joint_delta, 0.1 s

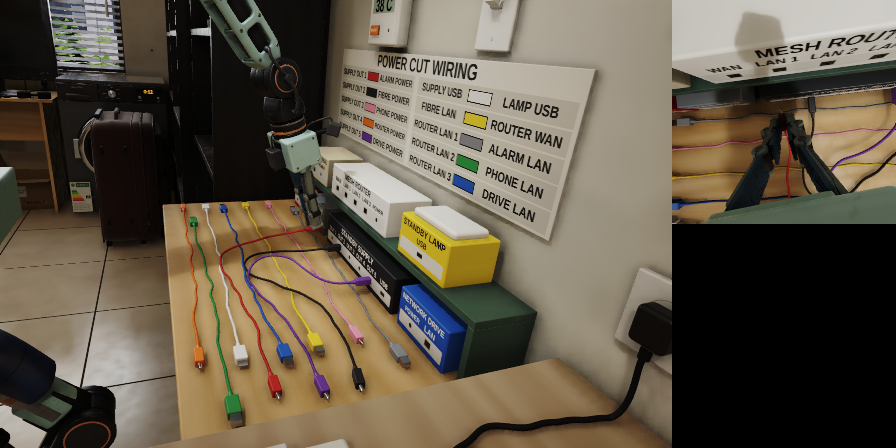R joints -18 38 -3 103 -2 20 10, 592 151 809, 31 5 -95, 15 -99 0, 11. Torso joints 288. Camera 307 -653 1129, 36 86 -36, 93 -36 8

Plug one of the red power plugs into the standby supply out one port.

R452531450490514481574489
